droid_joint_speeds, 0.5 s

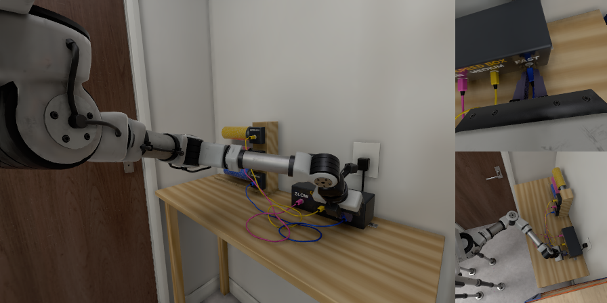R joints -26 76 98 99 144 68 -74, 839 -242 43, 64 -13 -75, -19 -98 2, 12. Torso joints 688. Base. Camera 190 -326 345, 77 62 -16, 62 -78 -4

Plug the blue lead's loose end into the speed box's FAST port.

[0.04, 0.00, -0.02, -0.10, -0.03, -0.04, 0.04, 1.00, 0.000, -0.001, 0.000, 0.001]
